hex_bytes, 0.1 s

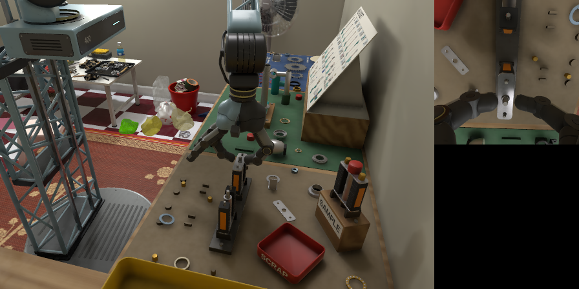R 59 485 681, 0 100 -1, -96 0 27, 22, tips 0 -24 158, 30 120 161, 0 22 160, -30 120 160. Base. Camera 1359, 0 54 84, 100 0 0

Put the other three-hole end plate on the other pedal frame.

80D7FC79A8008017C7D3C8008008008008008008008008008008107F7800800800
